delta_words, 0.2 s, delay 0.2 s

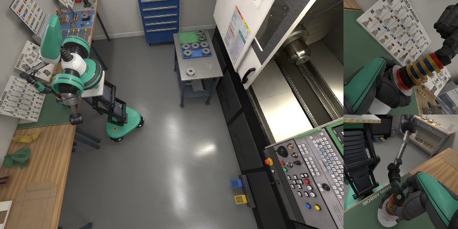R -1203 1154 819, 29 94 21, 59 0 -81, 24, tips 15 20 124, 15 74 125, 6 44 74, -10 40 65, -21 40 59. L -1205 1275 831, -43 3 90, 90 -9 43, 64, tips 15 -10 124, 21 -88 125, 4 -90 125, -13 -92 121, -28 -91 108. Base. Camera 1361, -2 90 43, 100 2 0

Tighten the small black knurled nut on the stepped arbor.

R up 1 near 1 ccw 19 open 1t500500500i500500500m500500500r500500500l500499501 L left 1 near 1 tipaway 0 close 15t505483498i500506500m500503500r500504500l502498499 B500500500
